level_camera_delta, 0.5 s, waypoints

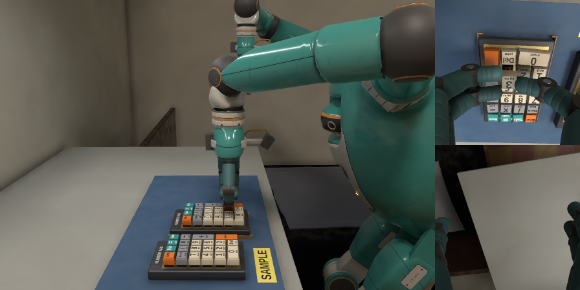R 84 128 1202, 0 100 0, -12 0 -99, 126, tips 0 -75 146, 12 74 147, -12 74 147. L 19 290 697, 0 100 -1, -3 -1 -100, 11, tips 0 16 130, 12 -12 131, -12 -12 131. Camera 349, 0 25 97, 100 1 0

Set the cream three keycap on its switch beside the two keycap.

R500500500 L500515501500499500489t500497498i500502499m500503499
